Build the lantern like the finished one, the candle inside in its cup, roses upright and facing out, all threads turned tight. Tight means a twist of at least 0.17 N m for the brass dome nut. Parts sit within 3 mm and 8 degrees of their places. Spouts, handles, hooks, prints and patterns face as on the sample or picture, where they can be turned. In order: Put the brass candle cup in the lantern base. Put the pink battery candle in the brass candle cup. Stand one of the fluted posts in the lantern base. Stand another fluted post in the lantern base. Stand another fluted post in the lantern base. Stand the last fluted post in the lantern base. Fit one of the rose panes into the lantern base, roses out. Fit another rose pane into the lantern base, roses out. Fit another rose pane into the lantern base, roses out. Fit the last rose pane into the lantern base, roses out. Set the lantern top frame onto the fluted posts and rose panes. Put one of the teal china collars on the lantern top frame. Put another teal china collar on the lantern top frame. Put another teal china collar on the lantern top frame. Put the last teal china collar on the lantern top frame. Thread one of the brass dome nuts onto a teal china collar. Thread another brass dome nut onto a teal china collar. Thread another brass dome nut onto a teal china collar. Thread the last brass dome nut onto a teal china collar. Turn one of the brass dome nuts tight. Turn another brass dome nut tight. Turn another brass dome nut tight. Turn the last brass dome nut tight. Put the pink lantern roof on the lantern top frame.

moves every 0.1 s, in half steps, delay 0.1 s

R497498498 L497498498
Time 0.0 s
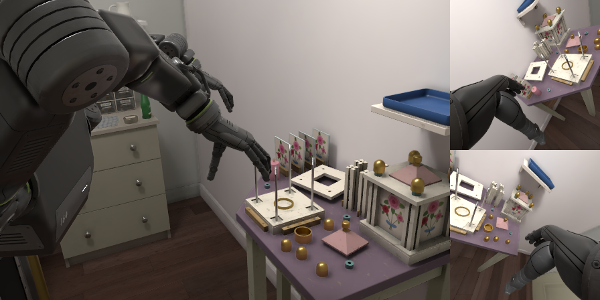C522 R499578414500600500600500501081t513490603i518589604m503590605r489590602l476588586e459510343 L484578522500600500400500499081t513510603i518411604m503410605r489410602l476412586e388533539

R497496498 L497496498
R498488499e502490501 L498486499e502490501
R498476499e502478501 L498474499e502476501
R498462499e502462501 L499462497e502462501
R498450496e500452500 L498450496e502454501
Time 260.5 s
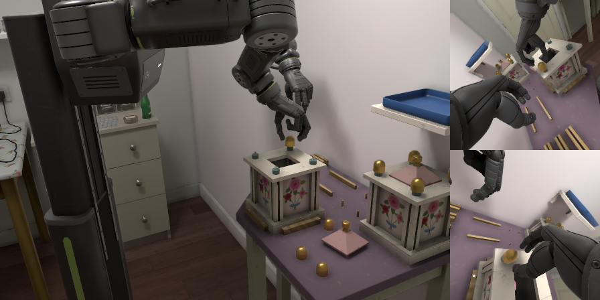C522 R536588487501600499599499485031t513517605i520561606m505561605r491534555l481534549e515510426 L544583525500600500463500593025t512480604i520442605m505442605r492467555l482467550e485512592

R504498362502464501500t500498500i500502500m500502500e482458364
R505508357501462503500l500499501e469476353
R504518359501462503500e455508339
R503526361499462502500e439536331
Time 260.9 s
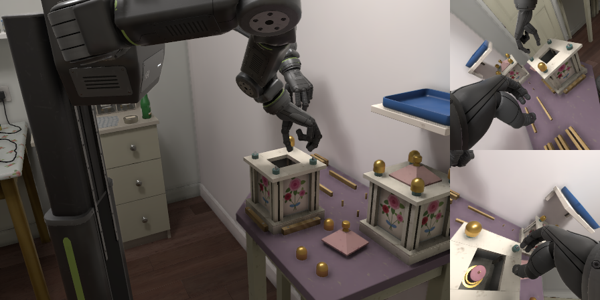C522 R537588465501600500600499506034t513516605i520563606m505563605r491534555l482533550e512502404 L544583525500600500464500593025t512480604i520442605m505442605r492467555l482467550e485511592

R502536362500462500500e420560330
R503546364500464500500e406570345 Le504496498
R504558366500464500500e399570367
R506566370500466500500e403564396
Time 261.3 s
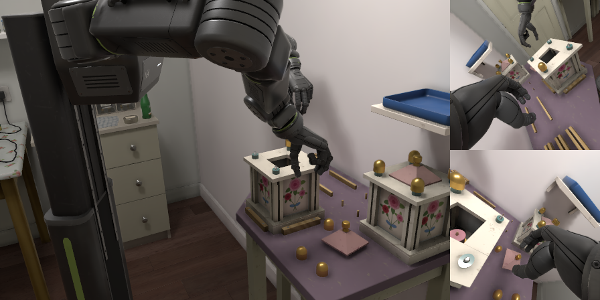C522 R538595443500600500596500527035t513516605i520563606m505563605r491534555l482532550e501509376 L544583525500600500463500593025t512480604i520442605m505442605r492467555l482467550e485511592

R506574377500468500500e421548427
R505584383500470500500e436540448
R504594402500474500500e458546473
R502606427500482500500e480556494
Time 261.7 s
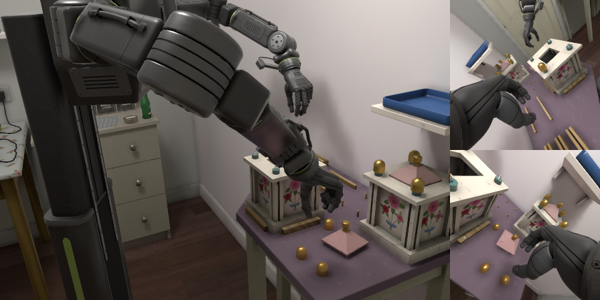C522 R539608422500600500589500545035t513516605i520563606m505563605r491534555l482532550e486518362 L544583525500600500463500593025t512480604i520442605m505442605r492467555l482467550e485511591

R501600455498488499500
R498580477
R497552493
R496528499
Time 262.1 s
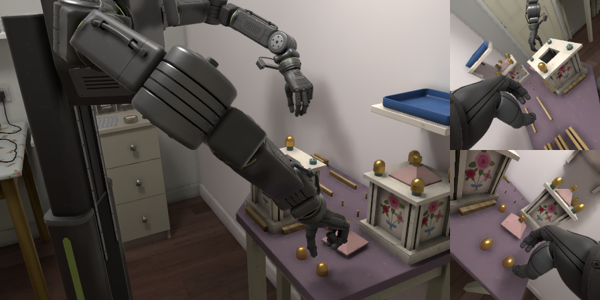C522 R540623415500600500586500551035t513516605i520563606m505563605r491534555l482532550e484527361 L544583525500600500464500593025t512480604i520442605m505442605r492467555l482467550e485511591

R497510501
hold
hold
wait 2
R499498502
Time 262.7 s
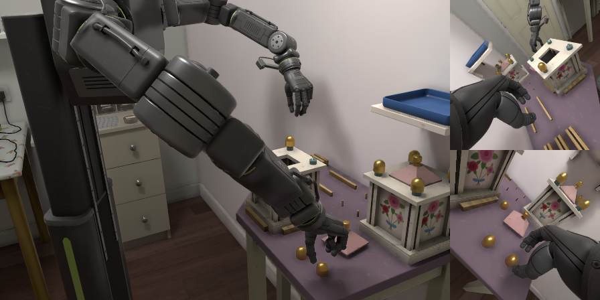C522 R540626415500600500586500551035t513516605i520563606m505563605r491534555l482532550e484530362 L544583525500600500463500593025t512480604i520442605m505442605r492467555l482467550e485511591

R501498503
hold
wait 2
R498508499
R497520501
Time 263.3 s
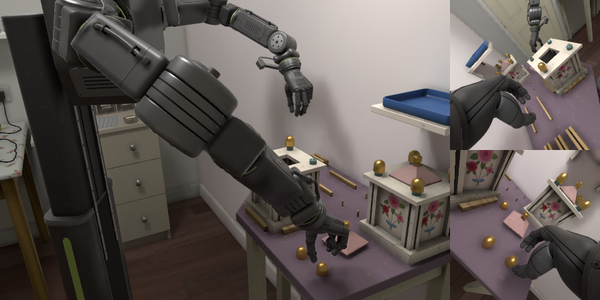C522 R540626415500600500586500551035t513516605i520563606m505563605r491534555l482532550e484530362 L544583525500600500464500593025t512480604i520442605m505442605r492467555l482467550e485511591

R497534501503500499500
R497542501
R496540499
R498532499
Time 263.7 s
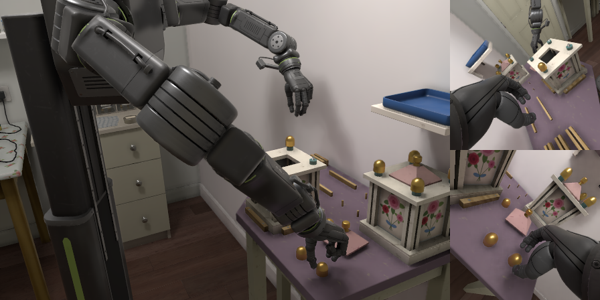C522 R540630415500600500586500551035t513516605i520563606m505563605r491534555l482532550e484534364 L544583525500600500463500593025t512480604i520442605m505442605r492467555l482467550e485511591

R497520501
hold
R497502501
Rt500504500i500496500m500497500
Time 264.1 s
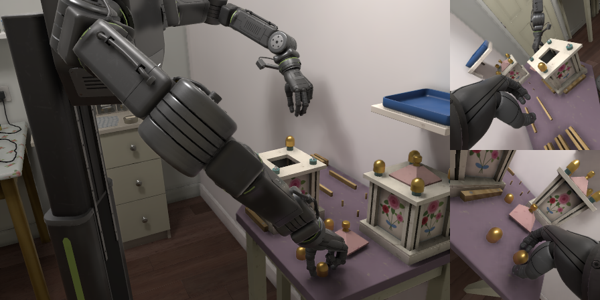C522 R540635415500600501586500551035t513516605i520563606m505563605r491534555l482532550e483538365 L544583525500600500464500593025t512480604i520442605m505442605r492467555l482467550e485511591

Rt500510500i500491500m500492500
Rt500507500i500493500m500493500
Rt500506498i499496499m500497499l500500499
Rt501511497i499494498m500495498r500500498l501500498
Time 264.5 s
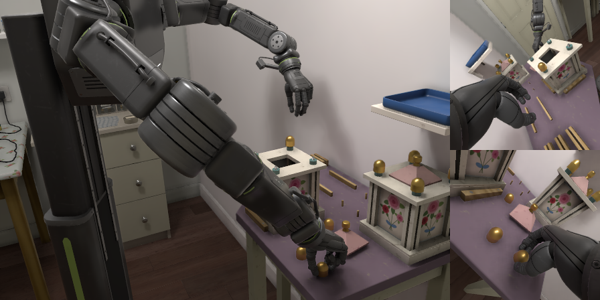C522 R540635415500600501586499551022t513522605i520556606m505557605r491534555l482532550e483538365 L544583525500600500463500593025t512480604i520442605m505442605r492467555l482467550e485511591

hold
R497496501t500505499i500497499m500498499r500500497l501500498
R497484501t500506498i499496499m500497499l501500498
R499468504t500508498r500500498
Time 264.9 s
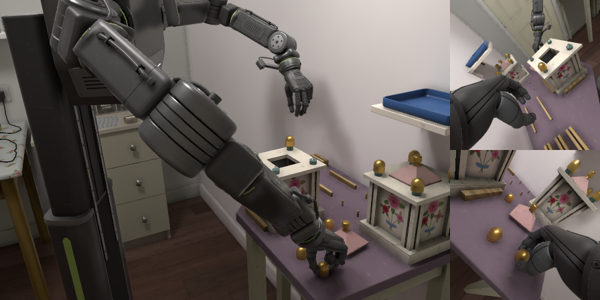C522 R540635415500600501586500551018t513525604i520555605m505556604r492533553l483533548e483538365 L544583525500600500464500593025t512480604i520442605m505442605r492467555l482467550e485511591

R500442522500498500500t500509498i499495499m500496499r500500498l500500498
R503418543r500500498l500500498
R504400563500496500500t501510498i500494499m500495499r500500498e534432506
R504392577499494502500t501512496m500494498r500500498l500501498
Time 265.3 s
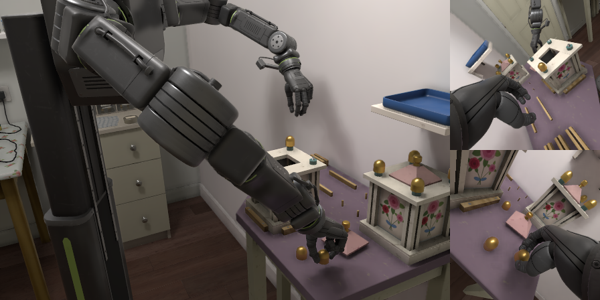C522 R540627418500600501586499551018t513525604i520555605m505556604r492533551l482533546e484533363 L544583525500600500463500593025t512480604i520442605m505442605r492467555l482467550e485511591

R506392585499494502500t501513496i499493498r500501498
R507394591499492502500t501514496i499492498m500493498
R507398595500492500500r500501499l500501499
R506402600500492500500r500501499
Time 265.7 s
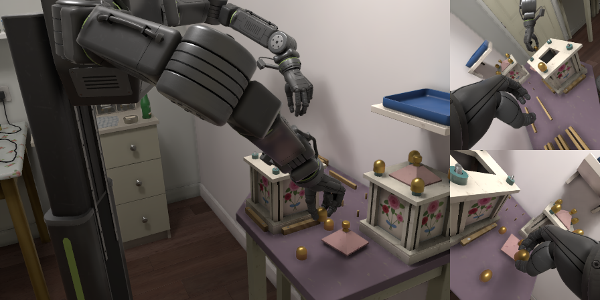C522 R542609432500600500584500554017t513525604i520554605m505556605r492534549l482534544e491521366 L544583525500600500463500593025t512480604i520442605m505442605r492467555l482467550e485511591

R507410605500492500500
R509418614500492500500e558452569
R509430621500492500500e559456584
R509444621500492500500
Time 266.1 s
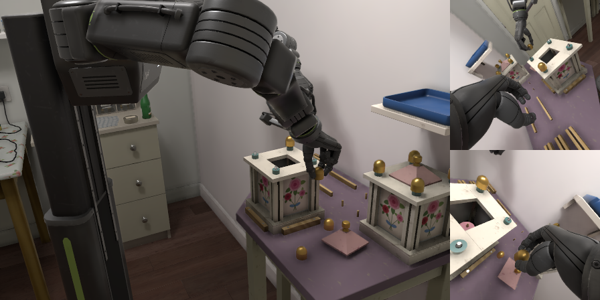C522 R544594449500600500582500558017t513525604i521554605m505556605r492535548l482534543e499513375 L544583525500600500464500593025t512480604i520442605m505442605r492467555l482467550e485511591

R508470601501492498500t502514496i498493498m499492497r500501499l500501500
R505496573
R501512539
R499516516
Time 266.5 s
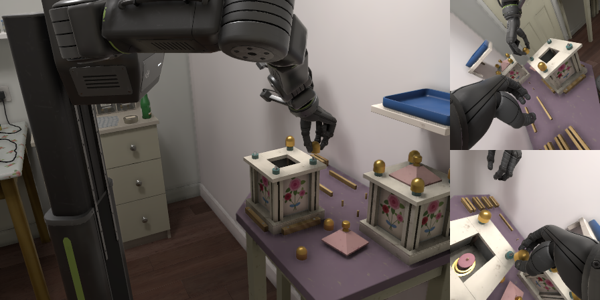C522 R545588467500600500579500561017t513525604i520554605m505555605r492536547l482535543e507510388 L544583525500600500464500593025t512480604i520442605m505442605r492467555l482467550e485511591

R498512503
hold
hold
hold
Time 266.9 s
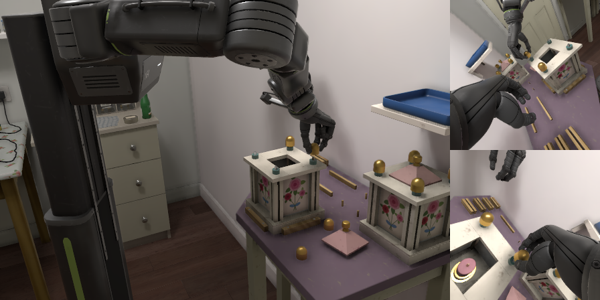C522 R546590469500600500579500562017t513525604i520554605m505555605r492536547l482535543e508512390 L544583525500600500464500593025t512480604i520442605m505442605r492467555l482467550e485511591

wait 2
R498498496
hold
R497498493
Rt500514496m500493497
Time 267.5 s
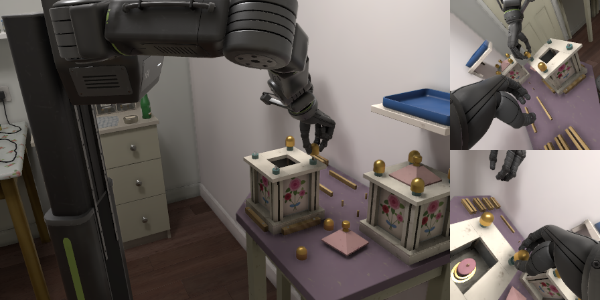C522 R546590469500600500579500562017t513525604i520554605m505555605r492536547l482535543e508512390 L544583525500600500463500593025t512480604i520442605m505442605r492467555l482467550e485511591

hold
hold
hold
R497502498
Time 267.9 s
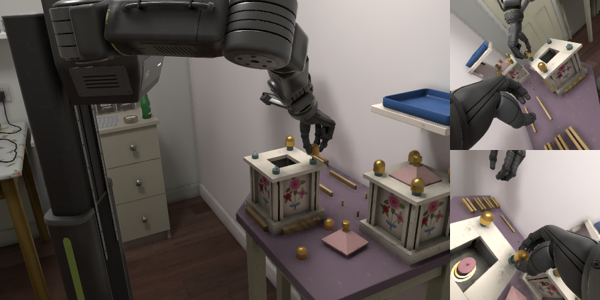C522 R546590469500600500579499562017t513525604i520554605m505555605r492536547l482535543e508512389 L544583525500600500463500593025t512480604i520442605m505442605r492467555l482467550e485511591

R497506498
R496508499501500498500
R496510499
R496510499499500497500
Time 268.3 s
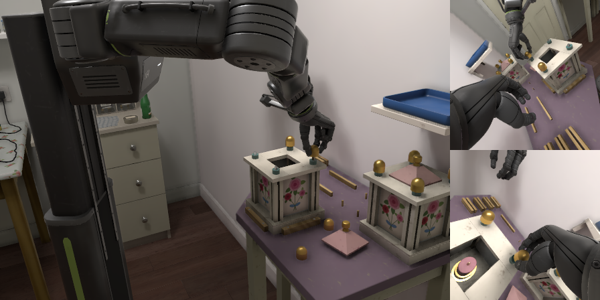C522 R545591469501600500579499562017t513525604i520554605m505555605r492536547l482535543e508513389 L544583525500600500464500593025t512480604i520442605m505442605r492467555l482467550e485511591

R497512498
R497510498
R498498499
hold
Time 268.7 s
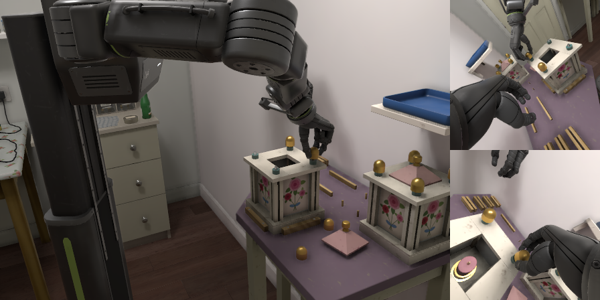C522 R545593469502600500579498562017t512525604i520553605m504555604r492536547l482535543e508515389 L544583525500600500464500593025t512480604i520442605m505442605r492467555l482467550e485511591

R498498499
hold
hold
hold
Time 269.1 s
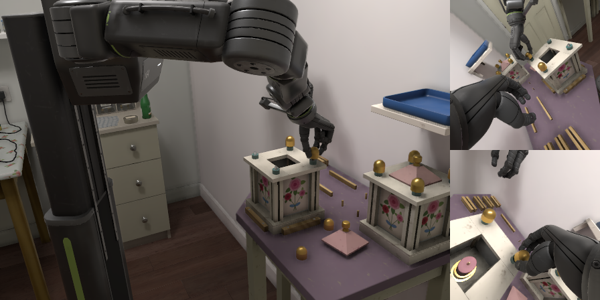C522 R545592469502600500579499562017t512525604i520553605m504555604r492536547l482535543e508514389 L544583525500600500464500593025t512480604i520442605m505442605r492467555l482467550e485511591

hold
R497496498
R497494498
R497496498503500499500
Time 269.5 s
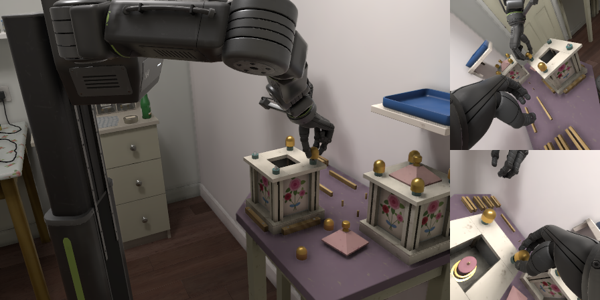C522 R545592469502600500579499562017t512525604i520553605m504555604r492536547l482535543e508514389 L544583525500600500463500593025t512480604i520442605m505442605r492467555l482467550e485511591

R497500498
R497504498
R497508498
R498508499
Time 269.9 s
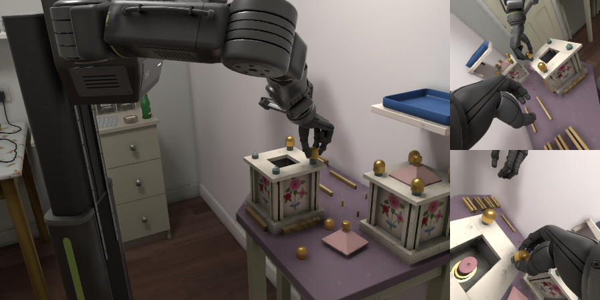C522 R545592469502600501579498562017t512525604i520553605m504555604r492536547l482535543e508515389 L544583525500600500464500593025t512480604i520442605m505442605r492467555l482467550e485511591

R498510499
hold
R497498498
hold
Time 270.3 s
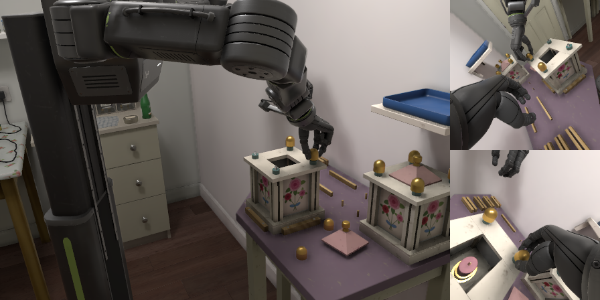C522 R545594469502600501579498562017t513525604i520554605m504555604r492536547l482535543e508516389 L544583525500600500463500593025t512480604i520442605m505442605r492467555l482467550e485511591

hold
hold
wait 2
R498500496500506500500
R498500496500532500500
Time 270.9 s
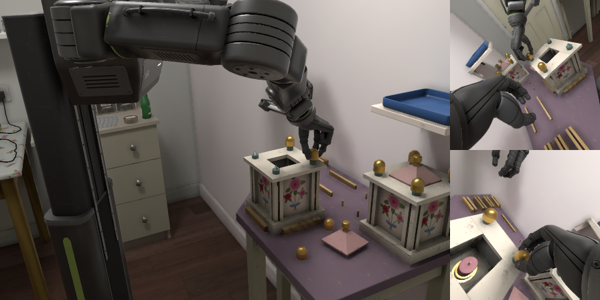C522 R545593469502600501579498562017t513525604i520554605m504555605r492536547l482535543e508516389 L544583525500600500464500593025t512480604i520442605m505442605r492467555l482467550e485511591

R498500499500562500500
R498500499500586500500e510542535
R498500499501598498500e517534554
R498500499501600498500e526506577
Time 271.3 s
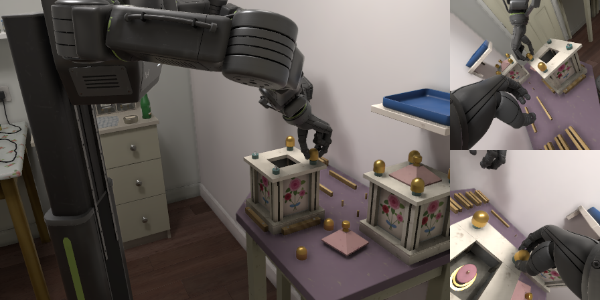C522 R545593469501600500593499538017t512525604i520554605m505555605r492536547l482535543e508521391 L544583525500600500463500593025t512480604i520442605m505442605r492467555l482467550e485511591

R498498499499596497500e530478589
R498498499498570499500
Re512484544
R498498496
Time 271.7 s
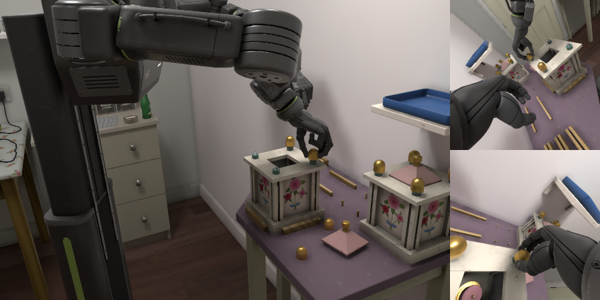C522 R545594469502600500599498486017t512525604i520554605m505555605r492536547l482535543e512520403 L544583525500600500464500593025t512480604i520442605m505442605r492467555l482467550e485511591

hold
hold
hold
Rt500507498i500497499m500496499
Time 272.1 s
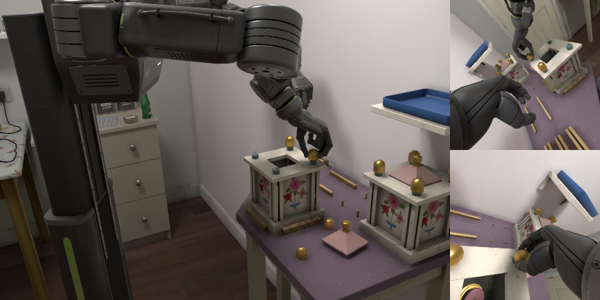C522 R545593469502600499598498479017t512525604i520554605m505555605r492536547l482535543e513519405 L544583525500600500464500593025t512480604i520442605m505442605r492467555l482467550e485510591

Rt499500500i500500501m500499500
Rt500499500i500501500m500501500
Rt500499500i499501500m500502500
Rt500498500i500502500m500502500
Rt500497500i500503500m500503500
Rt500494500i500507499m500504500r500500502l500498502
Ri500505499m500503500r500499503l500499502
Rt500497500r500499506l500498504
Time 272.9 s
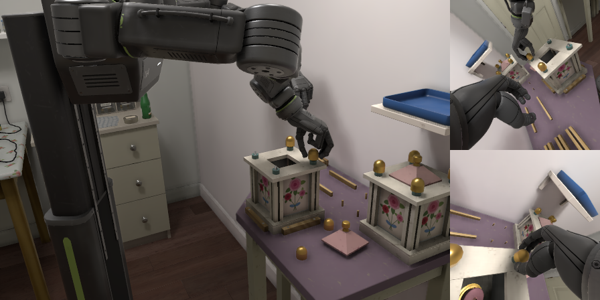C522 R545593469502600499598498479026t512520605i520559606m505560605r492536547l482535543e513519405 L544583525500600500464500593025t512480604i520442605m505442605r492467555l482467550e485510591

Rm501500500r500499505l500500503
R498492499e502488504
R497480498r500499503l501500503e504472505
R496460492500496500500l501499503
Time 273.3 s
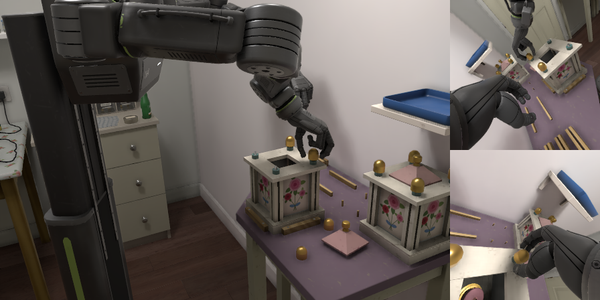C522 R545593469502600499598498480032t512517605i520562605m505561605r492534553l481534547e513518405 L544583525500600500463500593025t512480604i520442605m505442605r492467555l482467550e485510591

R493438481500488500500
R489442466500478500500
R482468450500466500500
R477500440500460500500e472484419
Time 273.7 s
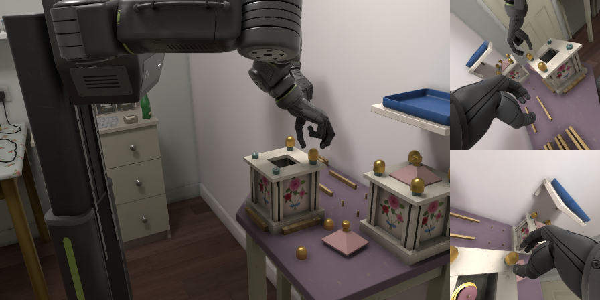C522 R545585467502600499599498485032t512517605i520562605m506561605r492533555l482533550e512511401 L544583525500600500464500593025t512480604i520442605m505442605r492467555l482467550e485511591

R475522436502456501500e467494419
R475534436501454503500t500498500i500501500m500502500e463502421
R475542436501454503500e461508424
R476550434499454502500e460514426
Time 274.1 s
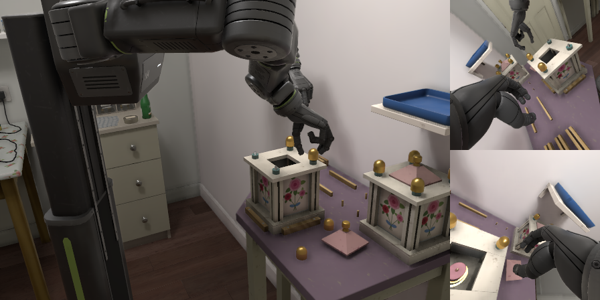C522 R541587457502600500600498509032t512517605i520562605m506561605r492533555l482533550e507509387 L544583525500600500464500593025t512480604i520442605m505442605r492467555l482467550e485511592

R476558434500454500500e453526426
R476568434500454500500e449540428
R475578433502454501500e442558431
R475588433502454501500
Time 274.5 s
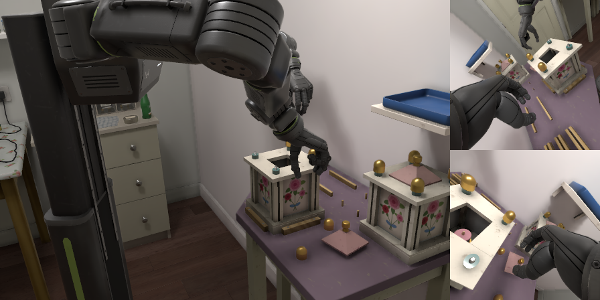C522 R538597447501600500593499536035t512516605i520563605m506563605r492533555l482533550e500513375 L544583525500600500463500593025t512480604i520442605m505442605r492467555l482467550e485511591

R476598434500454500500
R478600435500456500500
R477598440499458502500
R480584451499466502500
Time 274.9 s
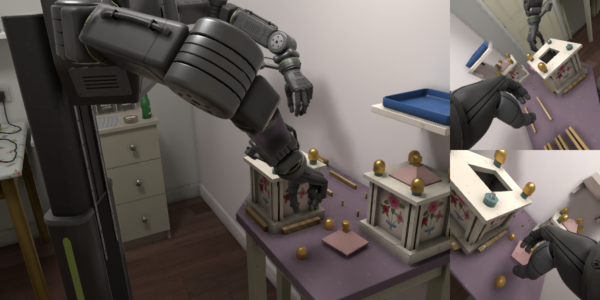C522 R534612436501600500581499559035t512516605i520563605m506563605r492533555l482533550e492522367 L544583525500600500463500593025t512480604i520442605m505442605r492467555l482467550e485511591

R486566467500476500500
R492542483
R496522492
hold
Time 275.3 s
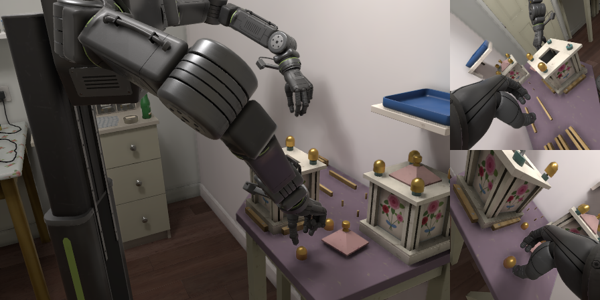C522 R532625429500600500570500571035t512516605i520563605m506563605r492533555l482533550e490527367 L544583525500600500463500593025t512480604i520442605m505442605r492467555l482467550e485511591

hold
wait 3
R499500502
R498500503
hold
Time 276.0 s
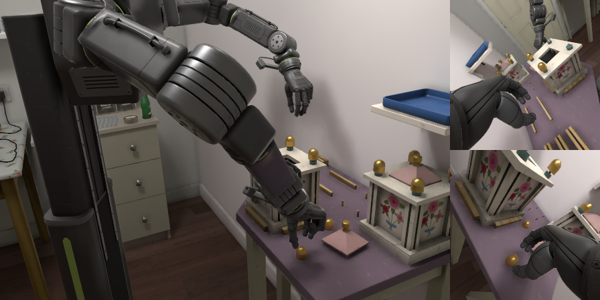C522 R532626429500600500570500572035t512516605i520563605m506563605r492533555l482533550e490528367 L544583525500600500464500593025t512480604i520442605m505442605r492467555l482467550e485511591

hold
hold
hold
R498508499
R498520499
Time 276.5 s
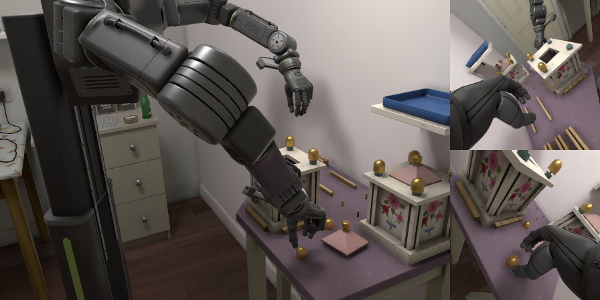C522 R532626429500600500570500572035t512516605i520563605m506563605r492533555l482533550e490528367 L544583525500600500464500593025t512480604i520442605m505442605r492467555l482467550e485511591

R497534501
R497542501
R497540501
R498532499
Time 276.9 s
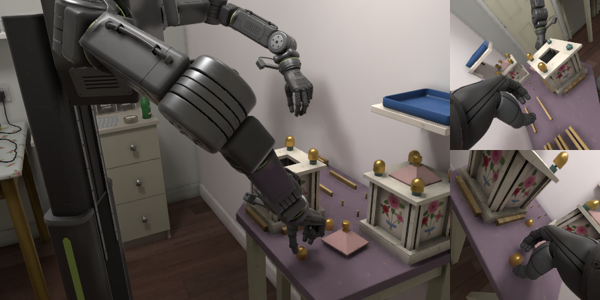C522 R532631430500600500570500572035t512516605i520563605m506563605r492533555l482533550e490532368 L544583525500600500463500593025t512480604i520442605m505442605r492467555l482467550e485511591

R498518499498500499500
hold
hold
R498500499500500500500t500504500i500498500m500497500
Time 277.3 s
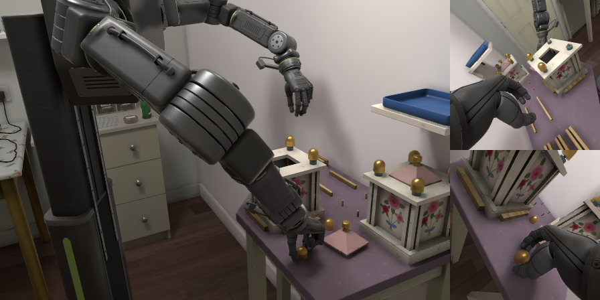C522 R532635430500600500570500572035t512516605i520563605m506563605r492533555l482533550e489536369 L544583525500600500464500593025t512480604i520442605m505442605r492467555l482467550e485511591

Rt500509500i500492500m500492500
Rt500507500i500493500m500493500
Rt501506499i500498500m500498500r500500499l500500499
Rt500501500i500499500m500498500r499500500l500501500
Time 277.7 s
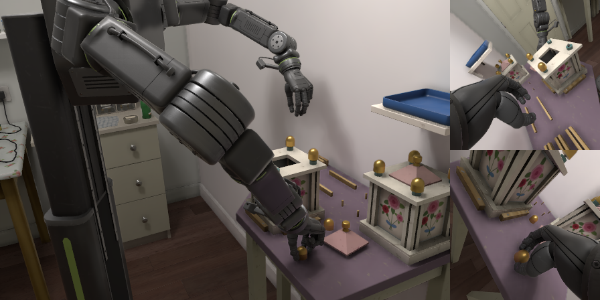C522 R532635429500600500570500572022t512522605i520557605m506557605r492533555l482533550e489536369 L544583525500600500463500593025t512480604i520442605m505442605r492467555l482467550e485511591

Rt500499500i500496500m500499500
Rm500499500
Ri500495500l500499500
Rt501507498i499500499m500497499
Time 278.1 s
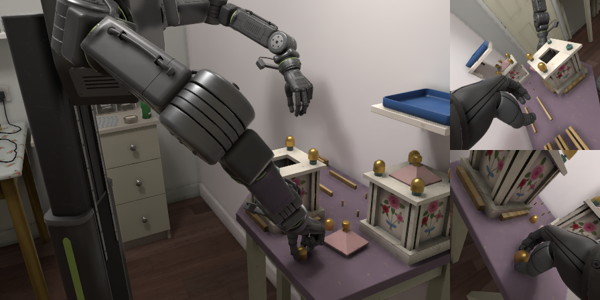C522 R532635429500600500570500572021t512521605i520555605m506556605r491533555l482534550e489536369 L544583525500600500464500593025t512480604i520442605m505442605r492467555l482467550e485511591

Rt501511497i499499499m499496498r501500498l500500498
R498496499t501509498i499500499m500497499l501500498
R500486500i500497499m500497499r500500497
R499468502t500508499i500495499m500496499l501500498
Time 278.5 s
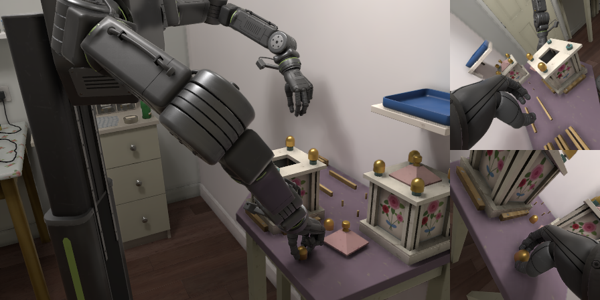C522 R532635429500600500570500572019t513524604i520556605m505556605r492533554l482533549e489536369 L544583525500600500464500593025t512480604i520442605m505442605r492467555l482467550e485511591

R497438505t500509498m500495498r500500498
R491410513500498500500i499495499r500500498l500500498e517422489
R488390526500496500500t501511497i499495499m500494498r500500498l500500498
R484380540500494500500t501512496i499494498r500500498
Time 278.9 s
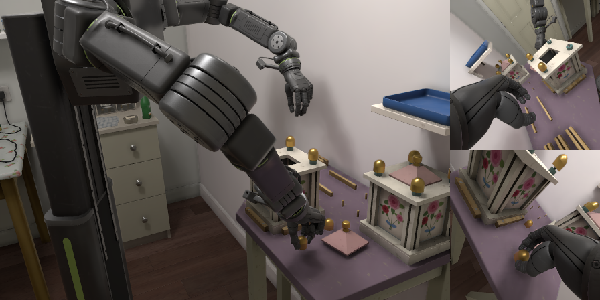C522 R532626430500600500570500572018t512524604i520555605m505555605r492533551l482533547e490529367 L544583525500600500464500593025t512480604i520442605m505442605r492467555l482467550e485511591

R480378549500494500500t501514496i499493498m499493498r500500498l500501498e511418498
R477380557499492502500r500501498e503434495
R474384565501492503500e499458497
R470388571501490503500l500501499e507466504
